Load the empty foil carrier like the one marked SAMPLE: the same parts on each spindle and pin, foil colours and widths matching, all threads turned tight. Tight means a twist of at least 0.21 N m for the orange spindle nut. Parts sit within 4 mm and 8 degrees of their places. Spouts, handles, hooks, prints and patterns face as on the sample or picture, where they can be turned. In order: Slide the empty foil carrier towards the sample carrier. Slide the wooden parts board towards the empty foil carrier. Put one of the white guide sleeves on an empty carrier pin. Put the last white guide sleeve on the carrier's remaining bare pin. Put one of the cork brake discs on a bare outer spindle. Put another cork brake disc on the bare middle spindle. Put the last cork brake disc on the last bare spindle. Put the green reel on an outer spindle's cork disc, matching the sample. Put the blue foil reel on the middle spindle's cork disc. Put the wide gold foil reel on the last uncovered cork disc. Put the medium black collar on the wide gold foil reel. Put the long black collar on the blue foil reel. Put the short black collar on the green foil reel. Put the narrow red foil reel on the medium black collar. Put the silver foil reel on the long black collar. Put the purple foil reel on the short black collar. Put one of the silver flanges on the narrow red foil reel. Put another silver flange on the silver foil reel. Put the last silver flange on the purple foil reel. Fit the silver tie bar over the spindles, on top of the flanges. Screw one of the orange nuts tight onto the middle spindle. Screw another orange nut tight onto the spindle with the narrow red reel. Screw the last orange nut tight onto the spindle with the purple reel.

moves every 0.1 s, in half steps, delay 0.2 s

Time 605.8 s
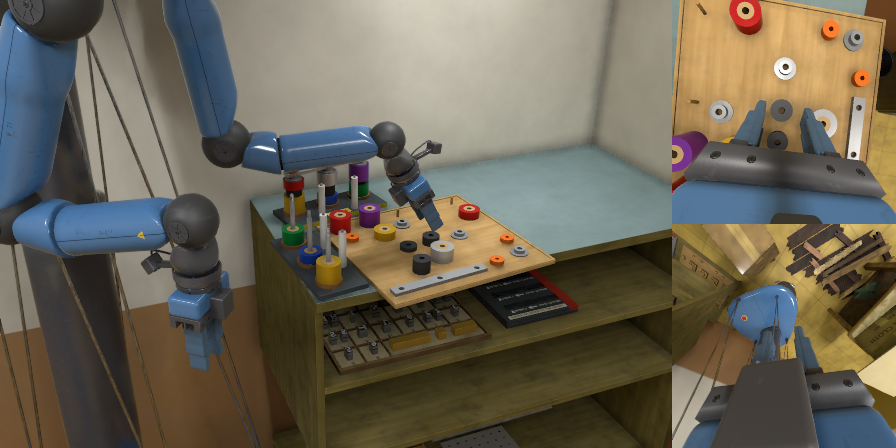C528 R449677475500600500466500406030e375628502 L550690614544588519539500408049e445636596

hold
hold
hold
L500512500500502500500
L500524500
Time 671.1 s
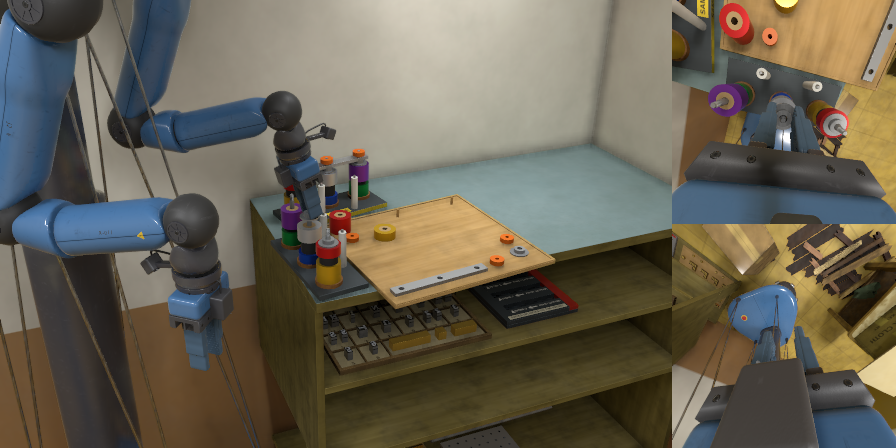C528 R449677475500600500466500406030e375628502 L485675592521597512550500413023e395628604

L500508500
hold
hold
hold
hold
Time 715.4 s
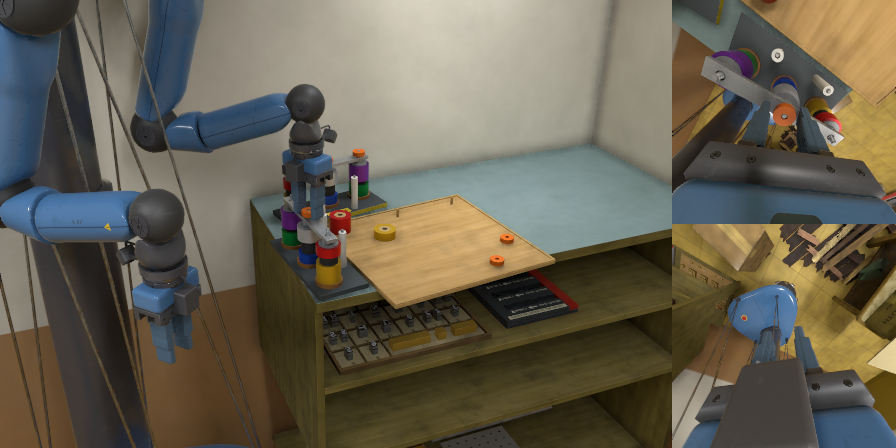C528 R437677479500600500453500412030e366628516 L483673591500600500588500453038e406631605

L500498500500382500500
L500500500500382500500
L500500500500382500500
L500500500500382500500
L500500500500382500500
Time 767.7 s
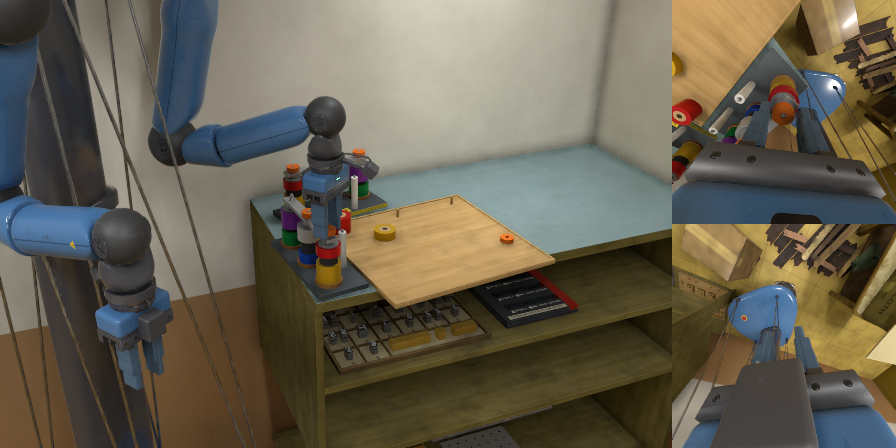C528 R428677465500600500442500418030e363628511 L493673571500600500452500412029e418633592

hold
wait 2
L500500498500550500500
L500500498500600500500
L500500498500618500500
L498500498500620500500
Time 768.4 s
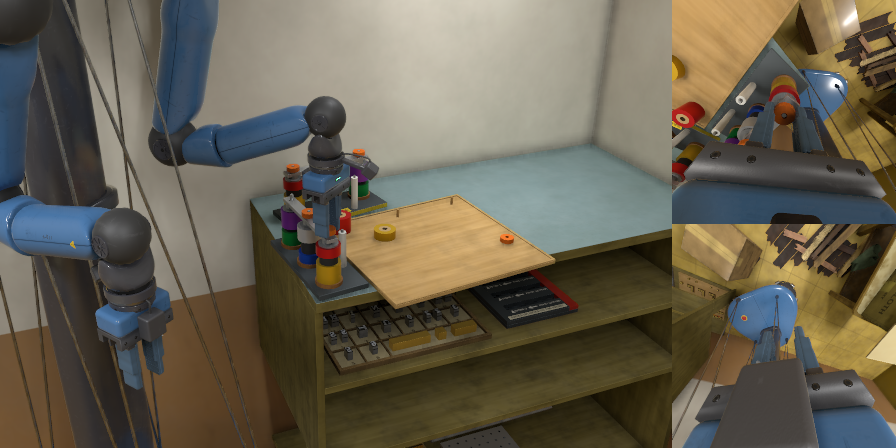C528 R428677465500600500442500418030e363628511 L493673571500600500432500427028e418633592

L498500498500620500500
L498500498500620500500
L498500498500620500500
L498500498500620500500
L496500498500620500500
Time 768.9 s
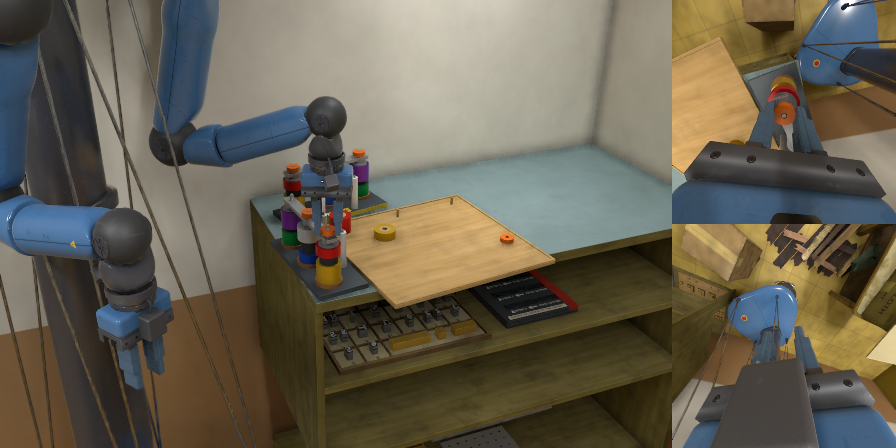C528 R428677465500600500442500418030e363628511 L493673571500600500404500529028e418633591

L496500498498620500500
L496500498498622500500
L496500498500622500500
L496500498500620500500
L496500498500620500500
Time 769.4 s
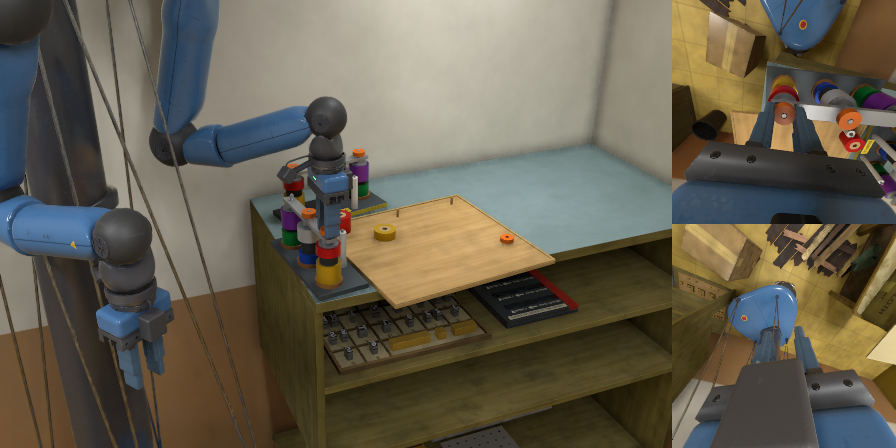C528 R428677465500600500442500418030e363628511 L494673571500600500484500599028e418633592

L496502500500620500500
L496502500500620502500
L496502500500620502500
L496502500500620500500
L496502500500620500500
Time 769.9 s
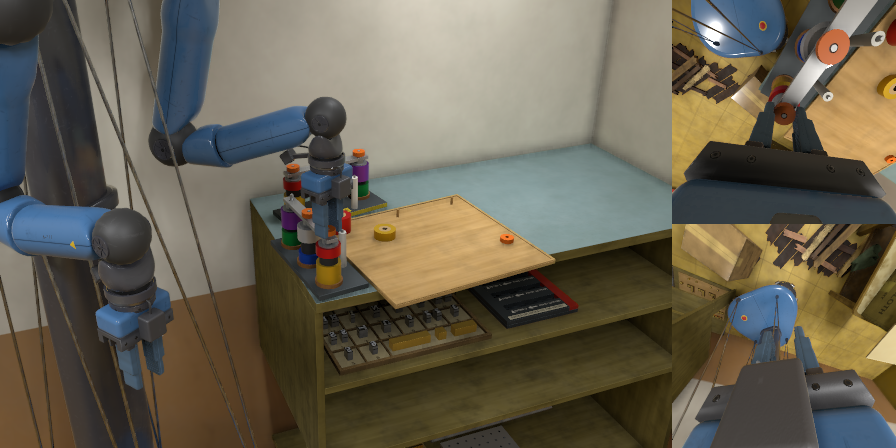C528 R428677465500600500442500418030e363628511 L493673571500600500582500558028e418633592

L496502500500620500500
L496502500500620500500
L498502500500620500500
L498502500500620500500
L498502500500620500500
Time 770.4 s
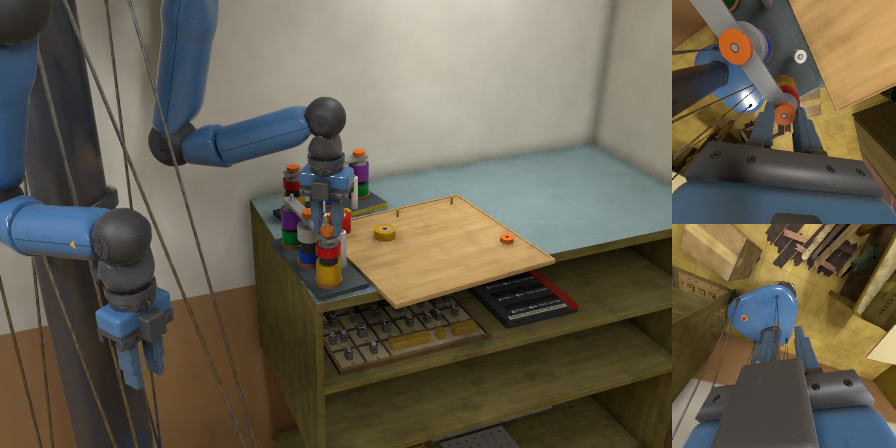C528 R428677465500600500442500418030e363628511 L493673571500600500588500452028e418633592

L498502500500620500500
L498502500500612500510
L498502500500572500500
L498502498500530500500
hold
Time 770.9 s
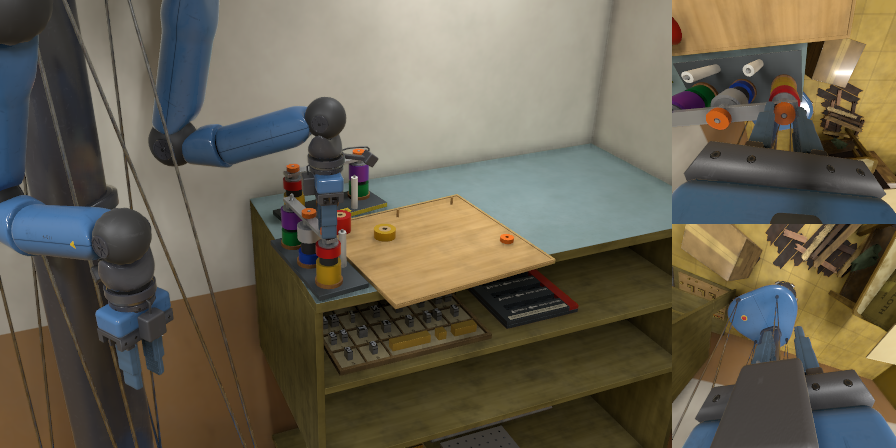C528 R428677465500600500442500418030e363628511 L493673571500600500502500400028e418633592

hold
L500500500
hold
hold
hold
L500498500500452500500
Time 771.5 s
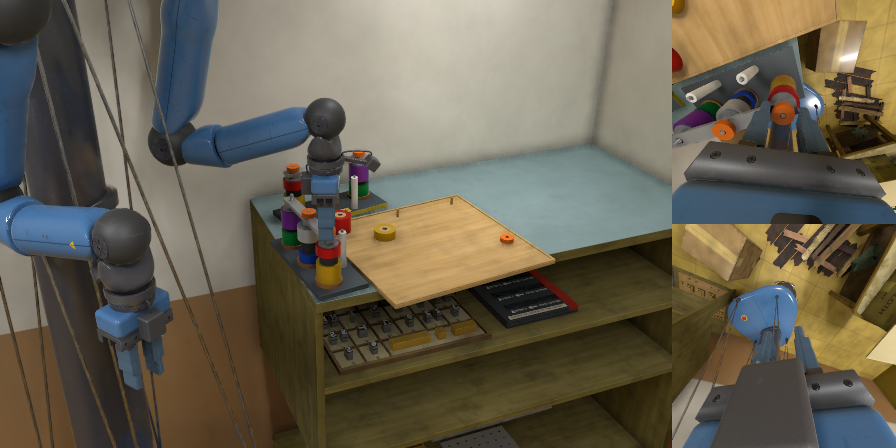C528 R428677465500600500442500418030e363628511 L493674570500600500496500400038e418633592

L500498500500404500500
L500500500500386500500
L500500500500386500500
L500500500500386500500
L500500500500386500500
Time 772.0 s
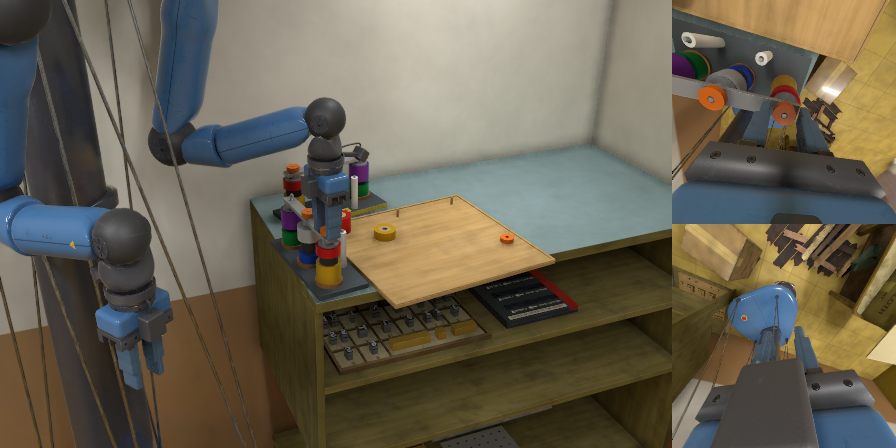C528 R428677465500600500442500418030e363628511 L493673571500600500568500426038e418633592

L500500500500384500500
L500500500500384500500
L500498502500386500500
L500498502500386500500
L500500500500384500500
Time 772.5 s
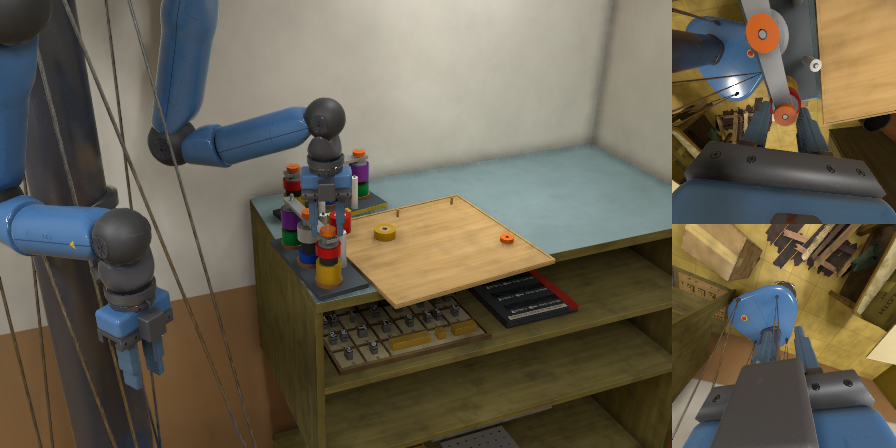C528 R428677465500600500442500418030e363628511 L493673571500600500597500525038e418633592

L500500500500384500500
L500500500500386502500
L500500500500386502500
L500500500500386500500
L500498500500384500500
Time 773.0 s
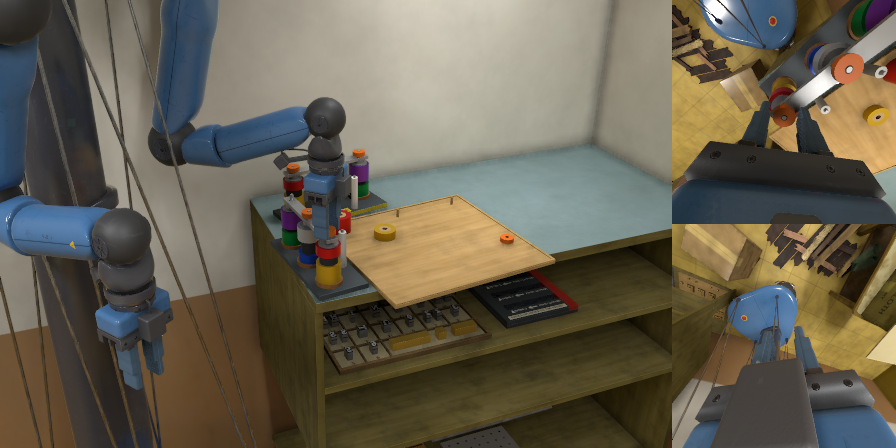C528 R428677465500600500442500418030e363628511 L493673571500600500522500597038e418633592

L500498500500384500500
L500500500500386500500
L500500500500386500500
L500500500500386500500
L500500500500384500500
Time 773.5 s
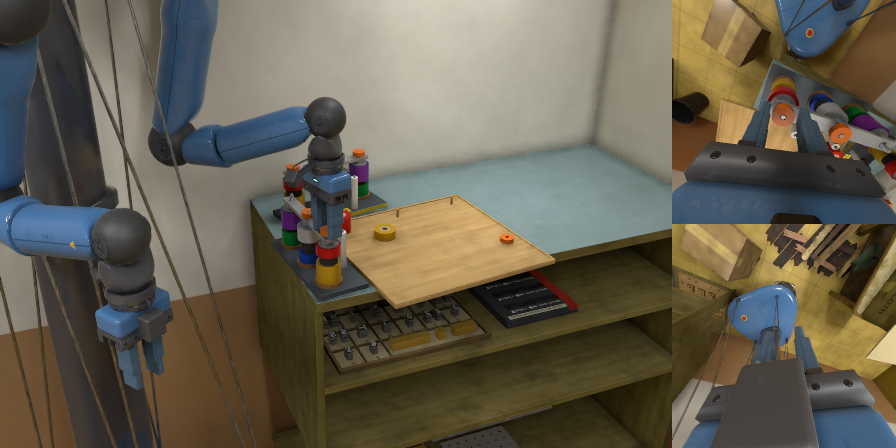C528 R428677465500600500442500418030e363628511 L493673571500600500424500565038e418633591

L500500500500384500500
L500498500500384500500
L500498500500386500500
L500500500500386500500
L500500500500392500480
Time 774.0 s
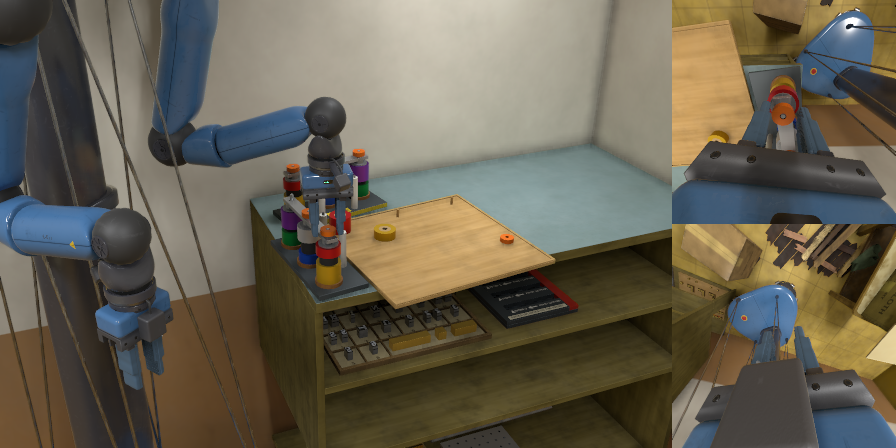C528 R428677465500600500442500418030e363628511 L493673571500600500407500463038e418633591

L500500500500430500500
L500500500500472500500
hold
hold
hold
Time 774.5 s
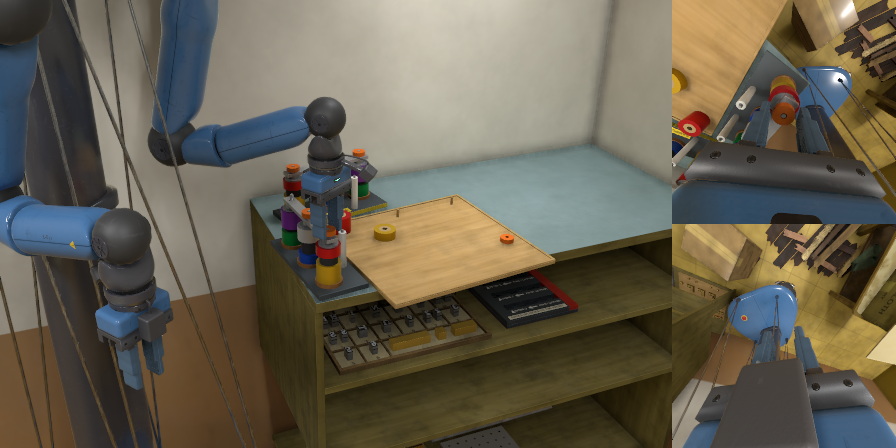C528 R428677465500600500442500418030e363628511 L493673571500600500439500421029e418633591

hold
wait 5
L498498500500548500500
L498498500500596500500
L498498500500614500500
L498498498500616500500
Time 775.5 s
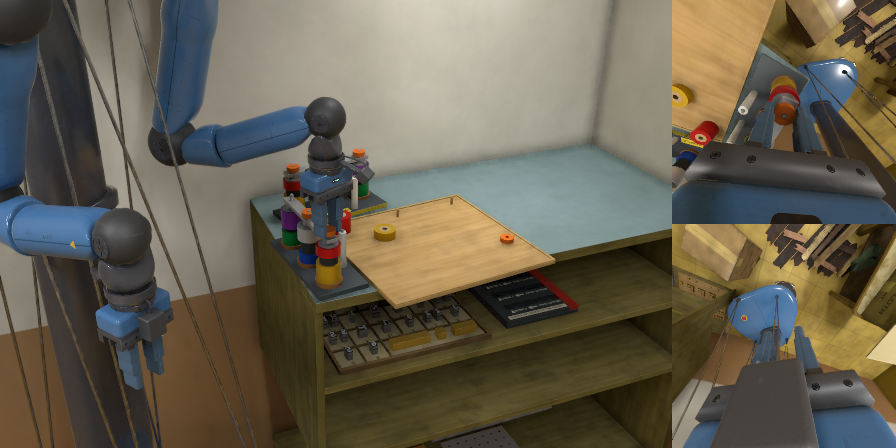C528 R428677465500600500442500418030e363628511 L493673571500600500416500446028e418633591

L498498498500616500500
L498498498500616500500
L496498498500616500500
L496498498500618500500
L496498498500618500500
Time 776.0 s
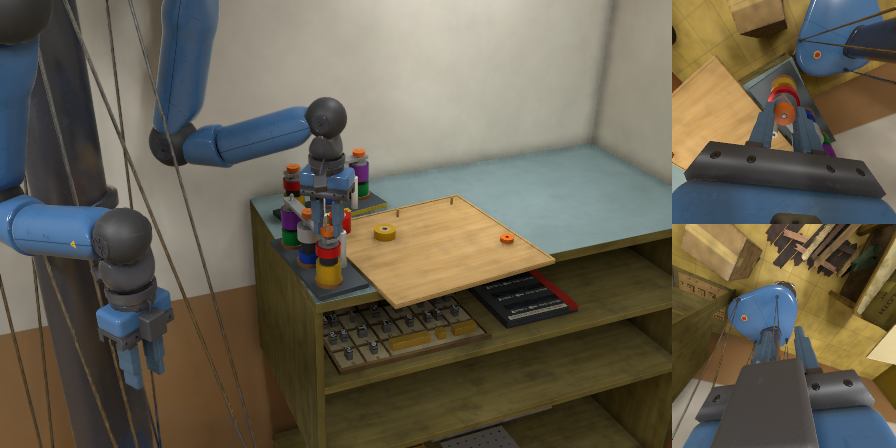C528 R428677465500600500442500418030e363628511 L493673571500600500413500550028e418633592

L496498498500616500500
L494498498500616500500
L494498500500616502500
L494498500500616502500
L494498500500616502500
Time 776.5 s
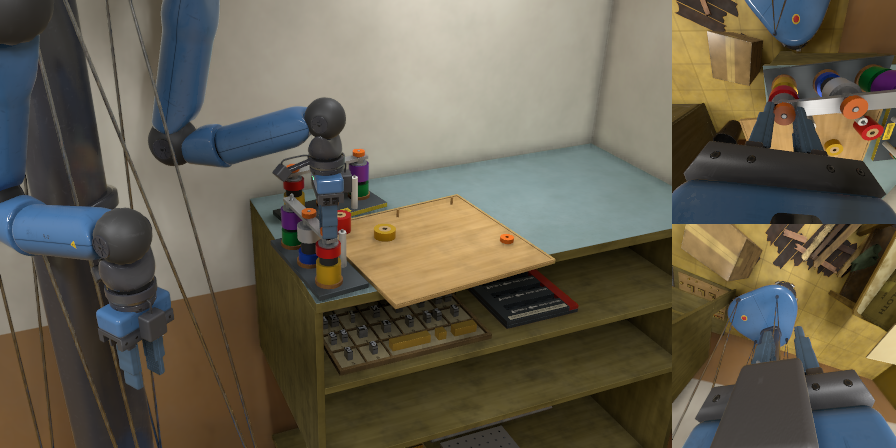C528 R428677465500600500442500418030e363628511 L494673571501600500505500600028e418633592

L494498500500616502500
L494498500500616502500
L494498500500616502500
L496498500500616502500
L496498500502616500500
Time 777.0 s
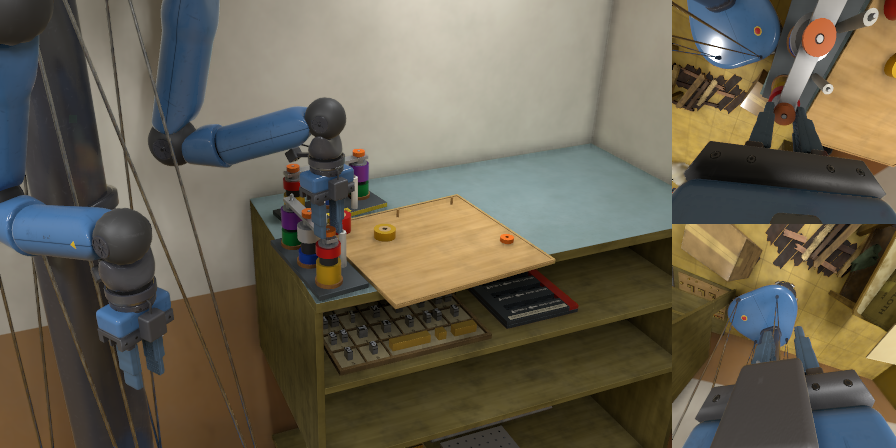C528 R428677465500600500442500418030e363628511 L493674571500600500591500542028e418633592

L496498500502616500500
L496498500500616500500
L496498500500608502500
L496498500500568502500
L498498500500528500500
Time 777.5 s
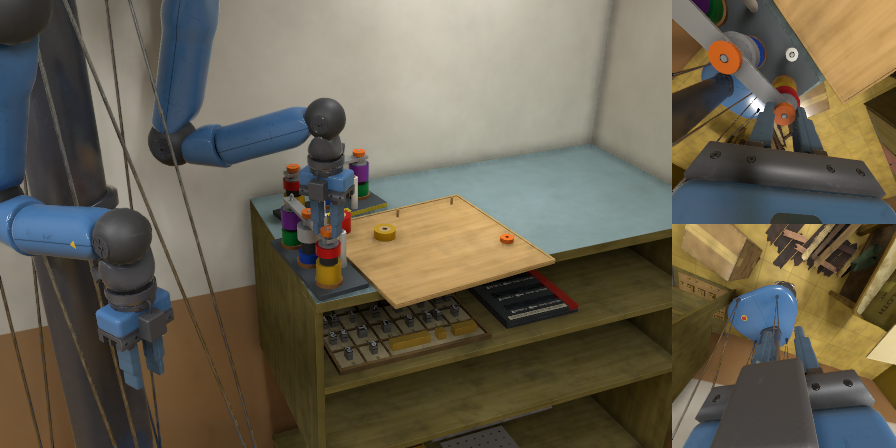C528 R428677465500600500442500418030e363628511 L493674571500600500580500440028e418633592

hold
hold
L496498502500514500500
L496498502500526500500
L496498502500532500500
